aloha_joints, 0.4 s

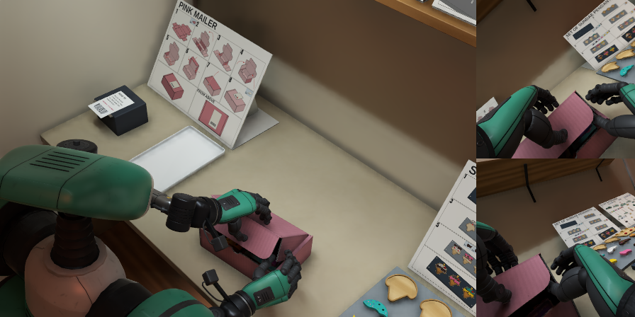R joints 37 50 -76 126 -57 -81 158, 485 -105 107, 86 44 -26, 51 -76 40, 21, tips 16 29 124, 21 67 125, 4 64 125, -12 64 122, -28 64 110. L joints 75 32 -78 127 14 -84 75, 485 -30 152, 37 -10 -92, -90 22 -38, 47, tips 15 -16 124, 21 -77 125, 4 -77 125, -13 -78 121, -27 -80 109. Torso joints 196. Base. Camera -252 -645 1250, 55 49 -68, 67 -74 0
[1.302, 0.561, -1.366, 2.222, 0.237, -1.473, 1.301, 0.49, 0.015, -0.016, 0.124, 0.021, -0.077, 0.125, 0.004, -0.077, 0.125, -0.013, -0.078, 0.121, -0.027, -0.080, 0.109, 0.639, 0.866, -1.335, 2.204, -0.987, -1.415, 2.759, 0.22, 0.016, 0.029, 0.124, 0.021, 0.067, 0.125, 0.004, 0.064, 0.125, -0.012, 0.064, 0.122, -0.028, 0.064, 0.110, 0.196, 0.000, 0.000, 0.000]

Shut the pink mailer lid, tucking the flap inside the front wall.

[1.301, 0.560, -1.368, 2.220, 0.233, -1.469, 1.302, 0.48, 0.015, -0.017, 0.124, 0.021, -0.077, 0.125, 0.004, -0.077, 0.125, -0.013, -0.078, 0.121, -0.027, -0.080, 0.109, 0.588, 1.013, -1.333, 2.344, -0.991, -1.417, 2.756, 0.25, 0.015, 0.027, 0.124, 0.021, 0.067, 0.126, 0.004, 0.066, 0.125, -0.012, 0.068, 0.122, -0.027, 0.069, 0.110, 0.196, 0.000, 0.000, 0.000]
